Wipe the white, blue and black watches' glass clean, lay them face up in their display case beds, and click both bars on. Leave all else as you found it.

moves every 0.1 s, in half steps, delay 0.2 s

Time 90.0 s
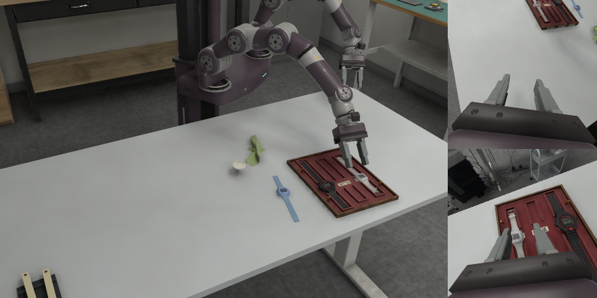C533 R610695528519571432404500473046e553617601 L635684647495571430400500507051e590596706

R387498476500510502500
R389496478500510502500
R389496480500512500500
R389498478500512500500
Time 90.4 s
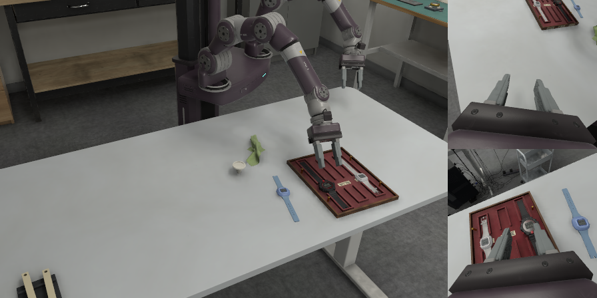C533 R584693523514570430402500480046e539607600 L635684647495571430400500507051e590596706

R389498478498510502500
R389496480498510502500
R391496480500512500500
R427498486500508500500
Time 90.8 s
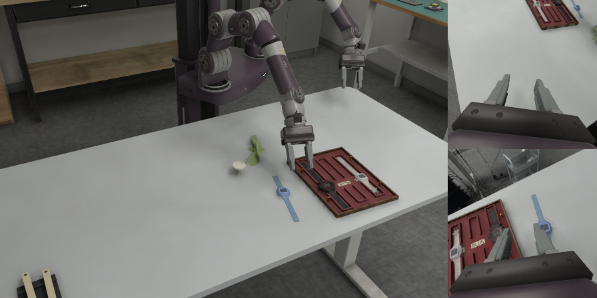C533 R564693518510569429401500487046e530604599 L635684647495571430400500507051e590596706

R472498497
R494498500
hold
R498502500500502500506
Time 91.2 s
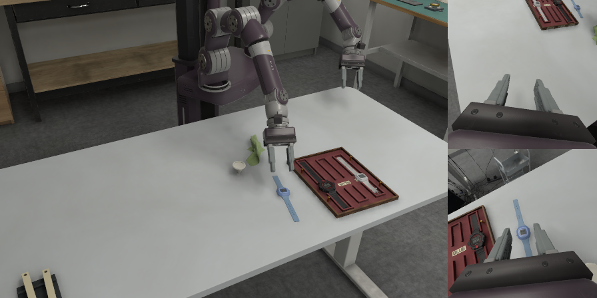C533 R552693516507569428400501491046e522603599 L635684647495571430400500507051e590596706

R501524490500500500500
R505550474
R508562470
R507560474500498500500
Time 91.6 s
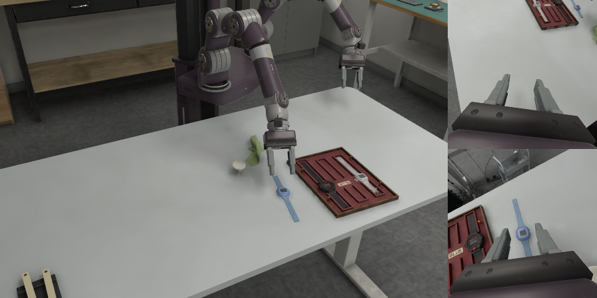C533 R552696514507570429400500491052e523605598 L635684647495571430400500507051e590596706

R503542486
R500524496
R500512502498500500500
hold
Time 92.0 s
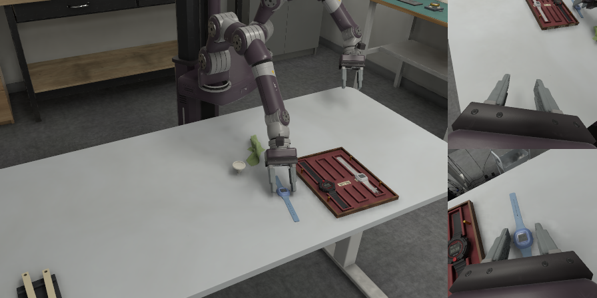C533 R553708509507570429400500490052e525616591 L635684647495571430400500507051e590596706

hold
R500500502
R500494502
hold
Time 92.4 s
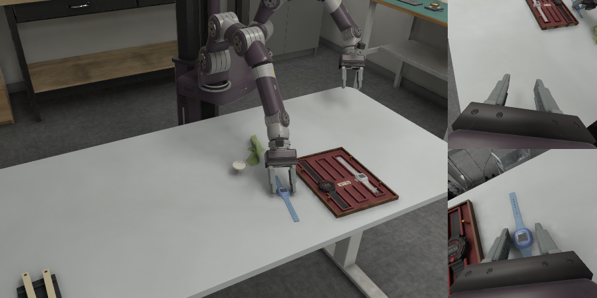C533 R553708509507569428400500491052e526617591 L635684647495571430400500507051e590596706

hold
hold
hold
R500498500500500500497
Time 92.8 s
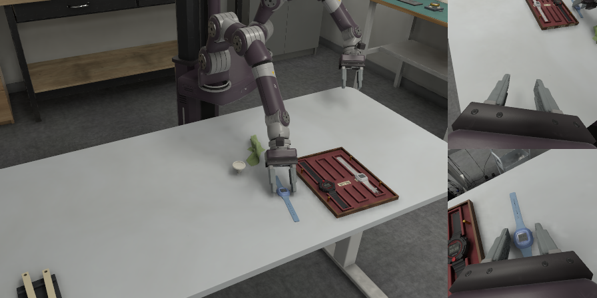C533 R553708509507569428400500490052e526616591 L635684647495571430400500507051e590596706

hold
R500498502500500500497
hold
R498496502500500500497
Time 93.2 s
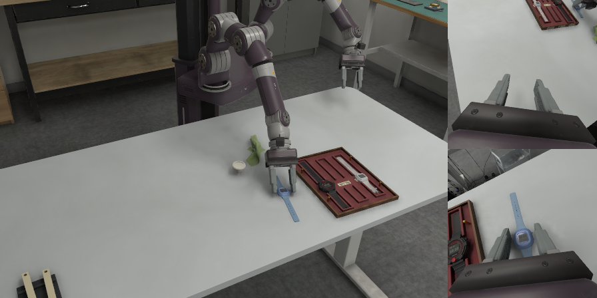C533 R553708509507570428400500490046e526616591 L635684647495571430400500507051e590596706

hold
R498498502500500500497
hold
R500498502500500500497
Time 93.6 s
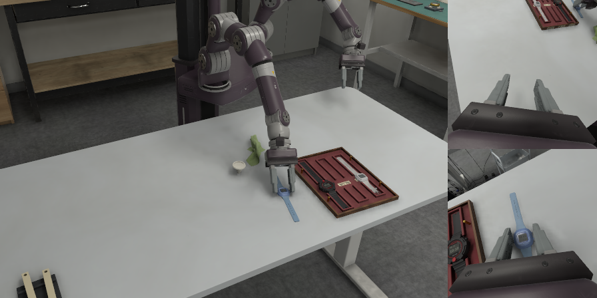C533 R553708509507570429400500490040e526616591 L635684647495571430400500507051e590596706

hold
hold
hold
hold
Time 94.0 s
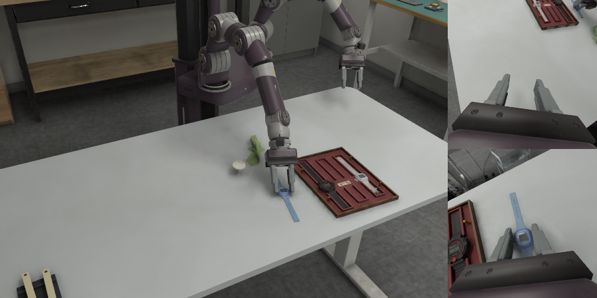C533 R553708509507570429400500490040e526616591 L635684647495571430400500507051e590596706

R498480502
R498458502
R498436502
R500420502
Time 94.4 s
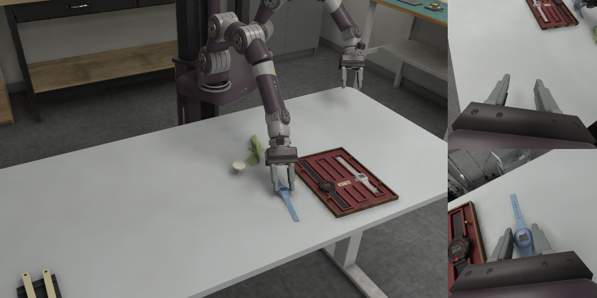C533 R553705509507570429400500490040e526615591 L635684647495571430400500507051e590596706

R500412502
R498410500
R498408500
R498416502
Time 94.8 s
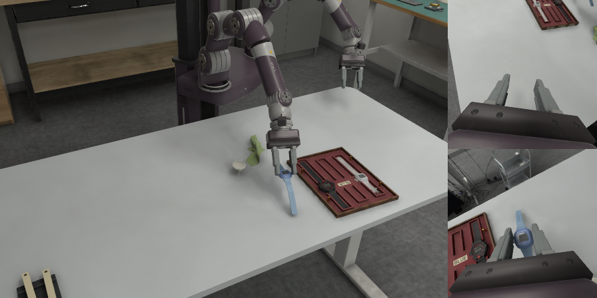C533 R553688509507570429400500490040e524603595 L635684647495571430400500507051e590596706

R500448502
hold
R500496500
hold
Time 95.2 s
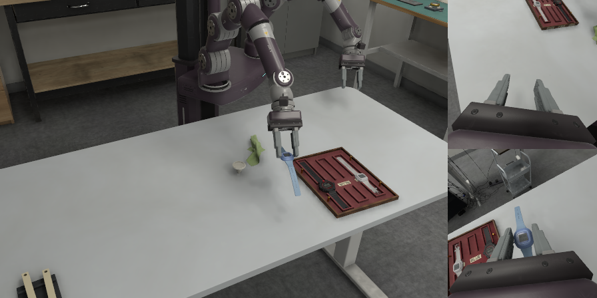C533 R553674509507570429400500490040e521592599 L635684647495571430400500507051e590596706

hold
R498498502
R498498502
B499494493
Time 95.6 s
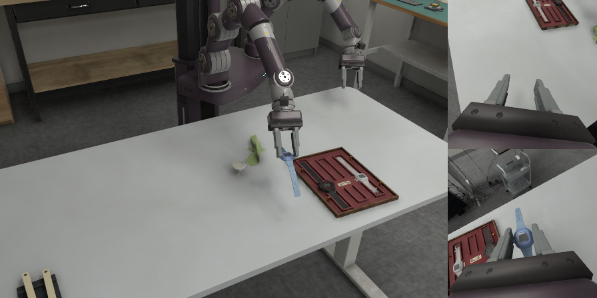C533 R553674509507570429400500490040e521592599 L635684647495571430400500507051e590596706

B498483482
B497471470
B496460459
B494450448
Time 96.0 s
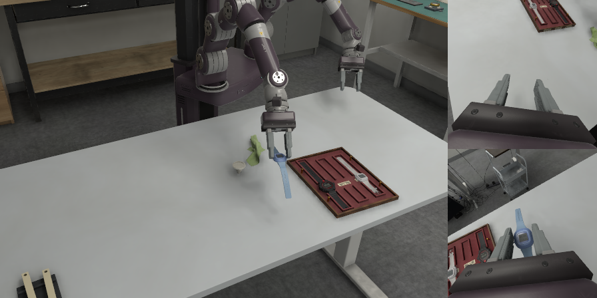C533 R544674505504569428400499494040e517592596 L631684639492571429401500510051e589596701

B492444441
B491440437
B491436433
B491438435
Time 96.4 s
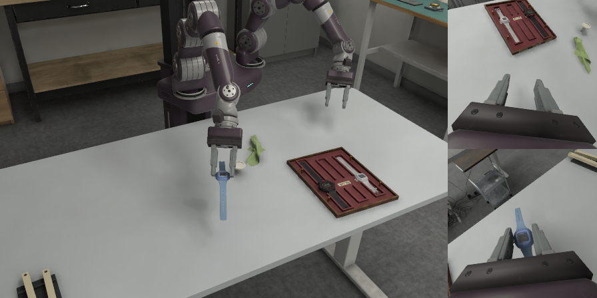C533 R499674483492570429401499510040e490592580 L606684602481571432404500527051e576596673

B491440437
B492445442
B494453450
B495461459
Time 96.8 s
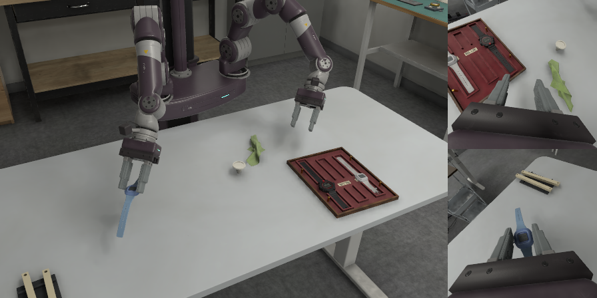C533 R439675468479570432404500530040e450592564 L568684563468571437411500545051e553596638

B497471470
B499484483
hold
hold
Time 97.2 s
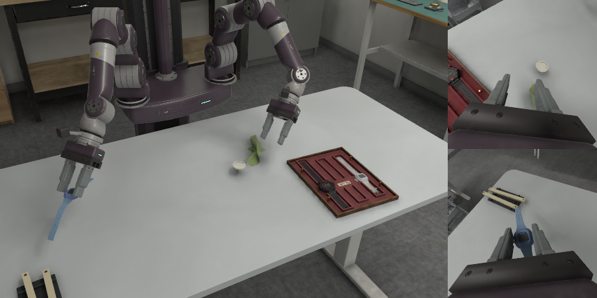C533 R405675465471570435408500540040e423592559 L544684545462571441416500555051e535596619

hold
hold
hold
hold
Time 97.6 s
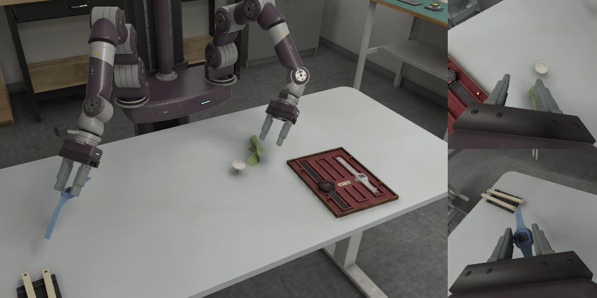C533 R405674465471570435409500541040e421592559 L544684545461571441416500555051e534596618

hold
R526498509500484500500
R547502516500470500500
R555502521500464500500
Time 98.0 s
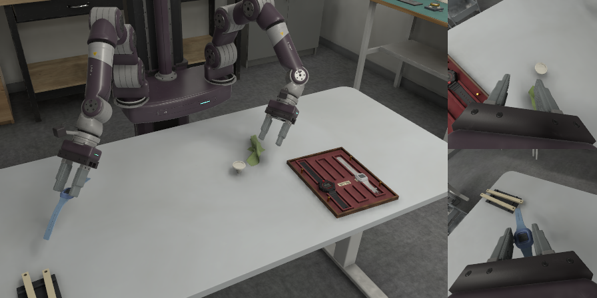C533 R405674465472570434408500539040e421592559 L544684545461571441416500555051e534596618

R557502521500462500500
R559504521500462500500
R557504523500464498500
R557504523500464498500
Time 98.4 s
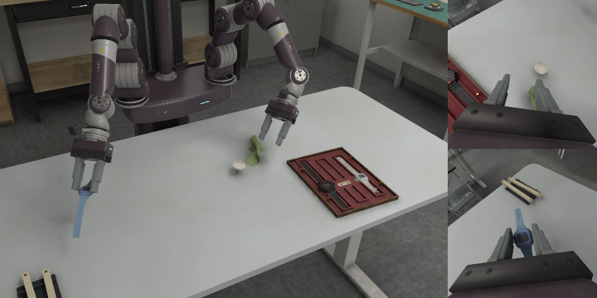C533 R419675469492570428400499509040e422592566 L544684545461571441417500555051e534596618

R555504525500462500500
R555504525500462500500
R555504523500464498500
R557504523500462498500
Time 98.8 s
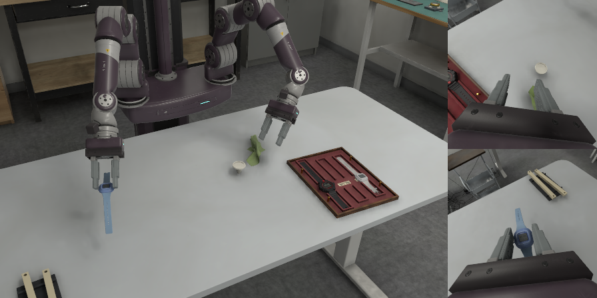C533 R430676474510569429401499485040e422595571 L544684545461571441417500555051e534596618

R557502525500462500500
R557502525500462500500
R557502525502462498500
R557502525502462498500
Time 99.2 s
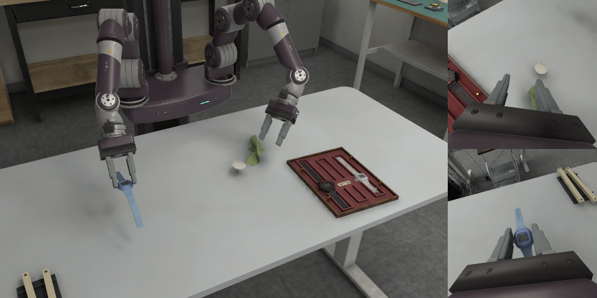C533 R442677478529570434409499459040e422598574 L544684545461571441417500555051e534596618

R555502525500464498500
R555502527498464500500
R555504527500462500500
R555504527500462498500
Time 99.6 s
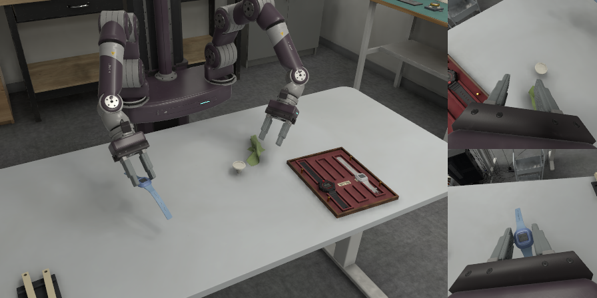C533 R455678484546570445424500436040e423599573 L544684545461571441416500555051e534596618

R555504527500462498500
R553502527500462500500
R553502527500462500500
R553502529500464498500
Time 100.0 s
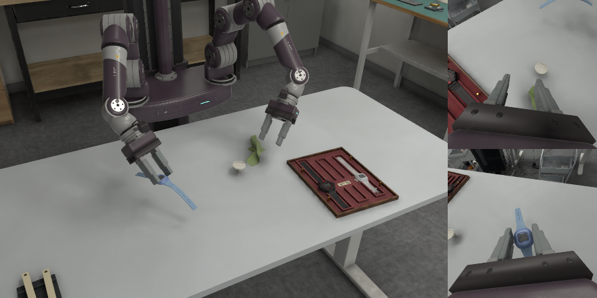C533 R467680489559570460445500417040e425601570 L544684545461571441416500555051e534596618

R553502529500464498500
R553502529500462500500
R551504529500462500500
R551502529500464498500
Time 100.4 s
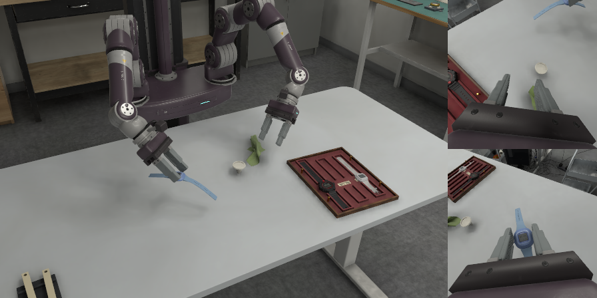C533 R480681496569570481473500404040e428604565 L544684545461571441416500555051e534596618

R551502529500464498500
R551502529500464498500
R549504529500464500500
R549502529500464500500
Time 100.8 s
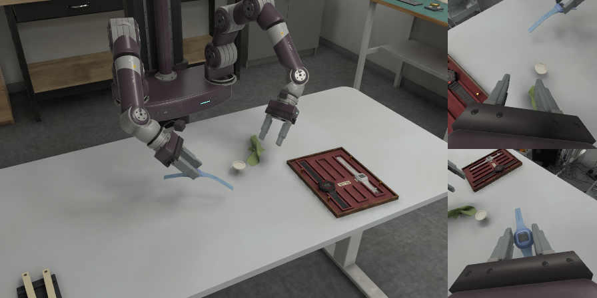C533 R490682501572570498497500400040e432606561 L544684545461571441416500555051e534596618

R547502526500464498500
R547502528500462498500
R543502526500466498500
R527500515500480498500
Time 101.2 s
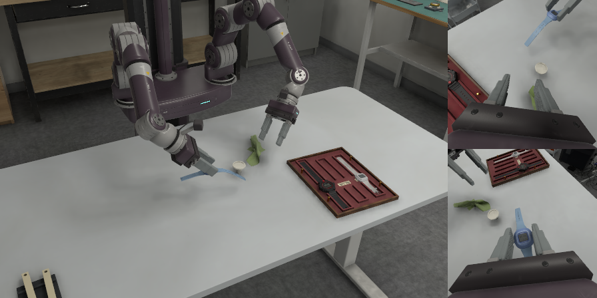C533 R500683507569570518525500403040e438611555 L544684545461571441416500555051e534596618

hold
hold
R498498502
R504500504
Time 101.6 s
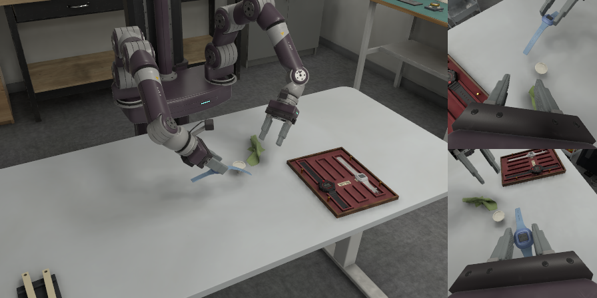C533 R505683509567569527537500407040e443615552 L544684545461571441416500555051e534596618

R525512511
R547522520500502500500
R559528525
R559530525498502500500
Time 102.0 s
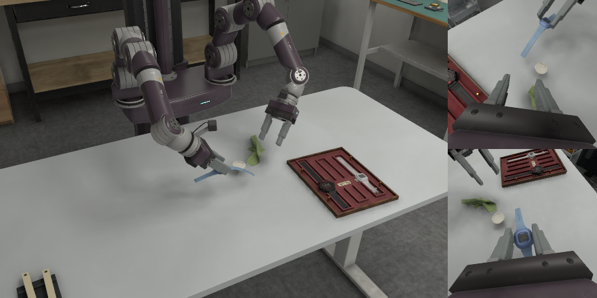C533 R509685511567569527537500407040e444616552 L544684545461571441416500555051e534596618

R545538518
R527546513
R514550507
R504552502e506540494 Le502500498
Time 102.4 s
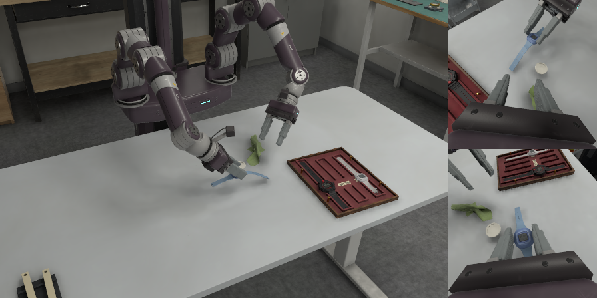C533 R520693515567570526536500407040e450620553 L544684545461571441416500555051e534596618

R500546502
R498536502
R498526502
R498516502
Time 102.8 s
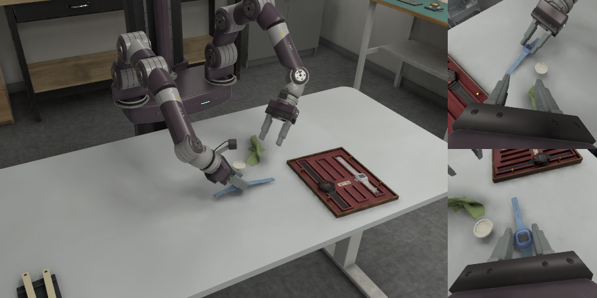C533 R522704516567570526536500407040e452627552 L544684545461571441416500555051e534595618

R498508502
hold
R500498500
hold
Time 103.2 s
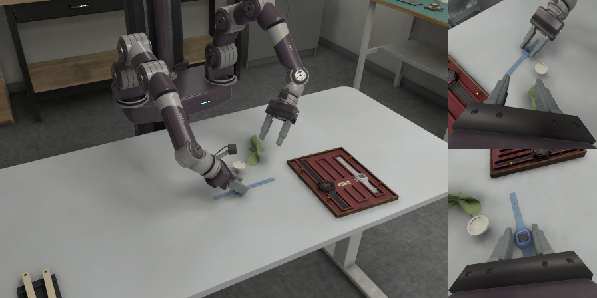C533 R521708516567569526536500407040e453630551 L544684545461571441416500555051e534595618

hold
hold
hold
R498498502500500500510
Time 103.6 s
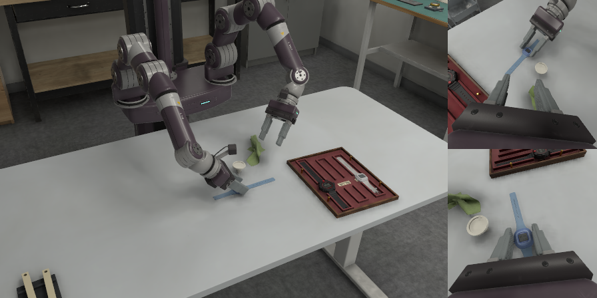C533 R522708516567570526536499407040e453630551 L544684545461571441416500555051e534595618

hold
hold
hold
hold
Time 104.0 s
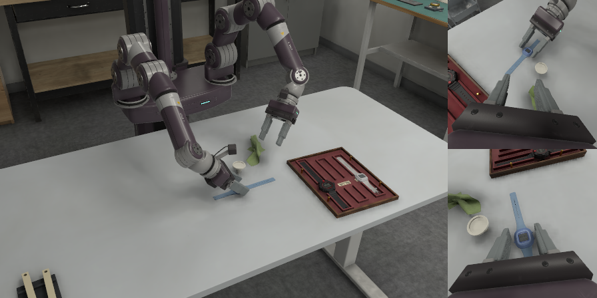C533 R521708516567570526536500407050e453630551 L544684545461571441416500555051e534595618

hold
R500492500
R498476500
R494456502
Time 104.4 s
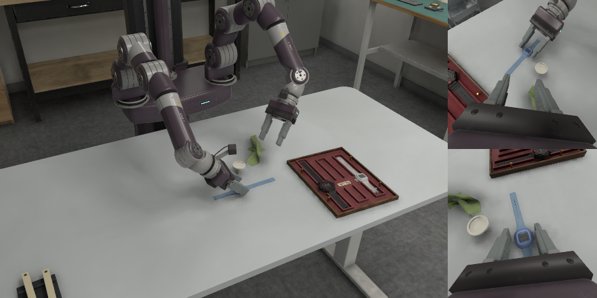C533 R521708516567570526536500407050e453630551 L544684545461571441416500555051e534595618

R490434499
R486418497
R484412495
R486426497
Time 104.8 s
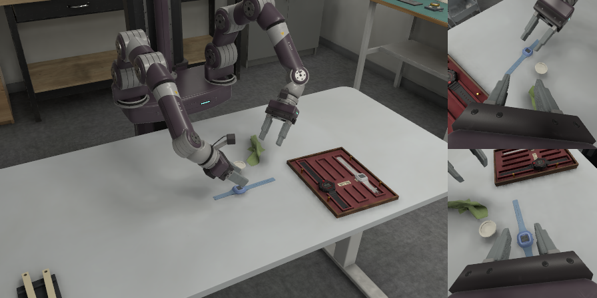C533 R520696515567569525536499407050e451624553 L544684545461571441417500555051e534595618

R490458499
hold
R500498500
R500498500500500500500
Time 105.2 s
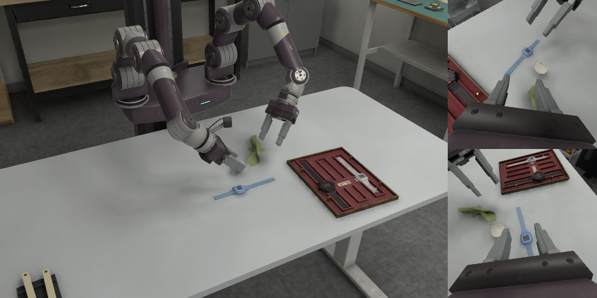C533 R518684515567570525536499407050e449616555 L544684545461571441416500555051e534596618

R486498491500504500500 L492500494500506500500
R454498464500512500500 L475506473500518500500
R427498440500520500500 L462512454498528502500
R417500432500524500500 L457514448498530502500
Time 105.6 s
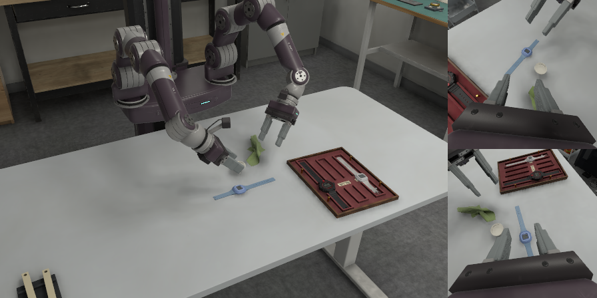C533 R516684513568570524534500406050e448616555 L543684543459571443419500558051e534596617

R417500436500522500500 L459512450498530502500
R413498441500522500500 L458512452498532502500
R411498443500524500500 L458512452498532502500
R409498445500524502500 L459512450496530502500
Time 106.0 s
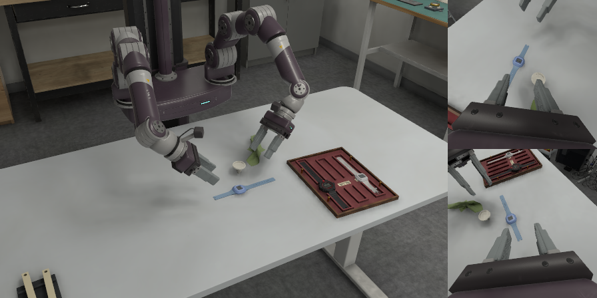C533 R498684498571569512517500402050e439616551 L534687532446570453434499575051e535604606

R424500456500518502500 L461512450496530502500
R459500476498510500500 L461514450498532502500
R488498493 L466512458498526502500
L483506479498512502500
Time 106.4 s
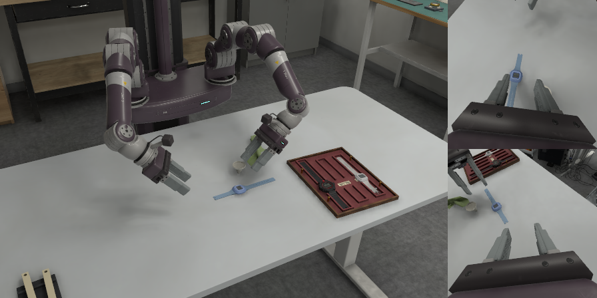C533 R480684487572569501502500400050e430616549 L525691521435569468455500589051e535616595

hold
L500496502
L500498502498500500500
hold
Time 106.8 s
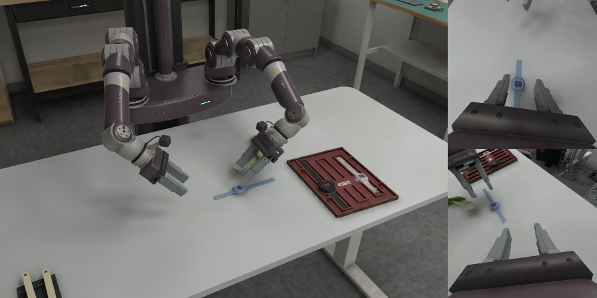C533 R480684487572569501502499400050e429616549 L522692516432568473463500593051e534624589

hold
L490528495
L481556489
L479562489
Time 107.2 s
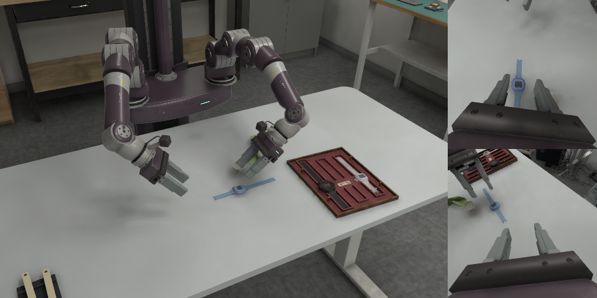C533 R480684487572569501502499400050e429616549 L521693516432568473463500593051e534624589

L484554491500500500500
L492538498
L496522502
L498510502
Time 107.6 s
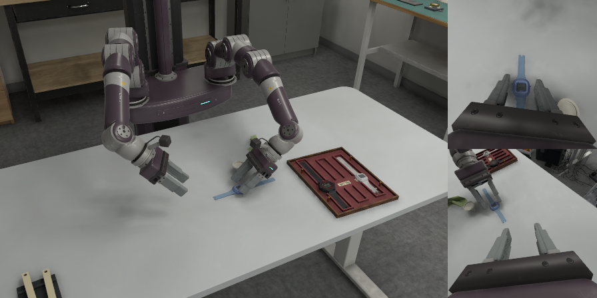C533 R480684487572569501502499400050e429616549 L517706513432568474463499593051e533634585

hold
hold
L500498502
L500494504
